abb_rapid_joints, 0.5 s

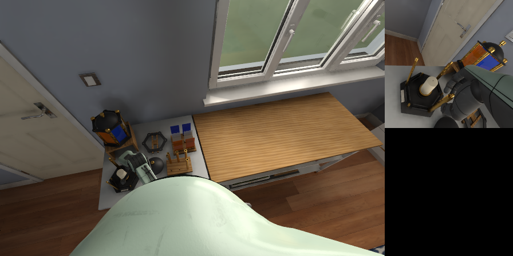R joints -28 0 96 11 -58 -17, 499 282 896, 2 2 -100, 74 67 3, 27, tips 19 33 149, 31 78 150, 7 79 150, -13 51 72. Torso joints 818. Base. Camera 101 -13 1787, 56 -10 -82, -18 -98 0
MoveAbsJ [-28.1,0.1,95.5,10.6,-58.0,-16.9], vmax, fine, tool0;
g_MoveTo 26.7;
Set_thumb [18.9,33.0,148.6];
Set_index [30.8,78.4,150.1];
Set_middle [7.4,79.1,149.9];
Set_ring [-13.4,50.6,71.9];
Set_torso [817.9];
Set_base [0.0,0.0,0.0];

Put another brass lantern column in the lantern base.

MoveAbsJ [-28.1,0.0,97.1,10.4,-59.5,-16.6], vmax, fine, tool0;
g_MoveTo 30.3;
Set_thumb [19.1,30.6,148.6];
Set_index [30.9,81.2,150.1];
Set_middle [8.3,80.8,149.8];
Set_ring [-13.4,48.9,78.7];
